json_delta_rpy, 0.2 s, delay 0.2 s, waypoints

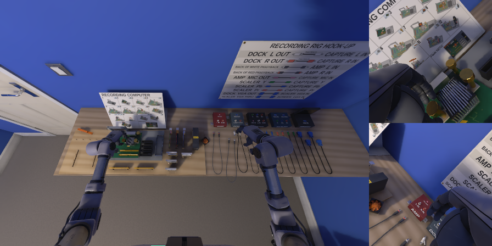R 432 -330 246, 0 0 -100, 96 26 0, 62, tips 15 8 124, 24 85 125, 5 85 125, -11 40 66, -27 38 59. L 466 432 83, 0 0 -100, -98 18 0, 33, tips 15 -23 124, 23 -70 125, 5 -70 125, -11 -41 65, -27 -38 59. Base. Head 0 66. Camera 220 0 926, 41 0 -91, 0 -100 0

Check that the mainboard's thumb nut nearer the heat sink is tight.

{"right": {"thumb": {"thumb_x": 0.3, "thumb_y": -0.8, "thumb_z": 0.1}, "index": {"index_x": 0.2, "index_y": 0.1, "index_z": 0.0}, "middle": {"middle_x": 0.0, "middle_y": -0.2, "middle_z": 0.0}, "ring": {"ring_x": 0.0, "ring_y": 0.0, "ring_z": 0.1}, "little": {"little_x": -0.5, "little_y": -0.3, "little_z": -1.0}}, "left": {"position": {"x": 2.1, "y": -2.8, "z": 16.2}, "thumb": {"thumb_x": 0.3, "thumb_y": 0.3, "thumb_z": -0.1}, "index": {"index_x": 0.1, "index_y": 0.3, "index_z": 0.0}, "middle": {"middle_x": 0.0, "middle_y": 0.1, "middle_z": 0.0}, "ring": {"ring_x": -0.2, "ring_y": -0.1, "ring_z": 0.3}, "little": {"little_x": -0.3, "little_y": 0.0, "little_z": 0.1}}, "base": {"forward": 0.1, "left": 0.5, "turn_left": 0.0}, "head": {"pan": 0.2, "tilt": -0.1}}
